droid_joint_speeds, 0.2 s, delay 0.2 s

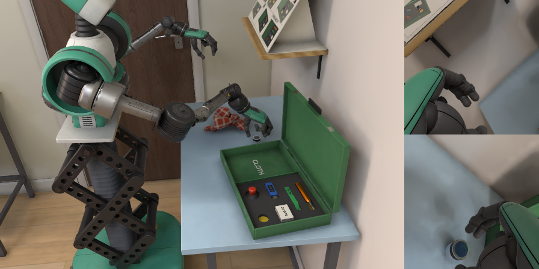R joints 65 7 -81 67 28 -67 67, 580 49 49, -2 -1 -100, 100 0 -2, 47, tips 15 16 124, 24 77 125, 6 78 125, -10 40 66, -21 39 60. L joints -21 44 44 129 72 -62 -11, 418 389 265, 37 -10 -92, -89 23 -38, 36, tips 15 -22 124, 24 -73 125, 6 -72 125, -10 -40 66, -21 -39 60. Torso joints 296. Base. Camera 363 -1170 855, 0 84 -54, 100 -4 -7

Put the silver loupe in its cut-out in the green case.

[-0.05, -0.04, -0.02, -0.10, -0.04, 0.09, 0.01, 0.68, -0.002, 0.006, 0.000, 0.000, -0.014, 0.000, 0.000, -0.011, -0.002, 0.000, -0.002, -0.005, 0.000, 0.000, 0.000, 0.00, 0.00, 0.00, 0.01, -0.01, 0.00, 0.01, 0.63, 0.000, 0.000, 0.000, 0.000, 0.000, 0.000, 0.000, 0.000, 0.000, 0.000, 0.000, 0.000, 0.000, 0.000, 0.000, 0.000, 0.000, 0.000, 0.00]
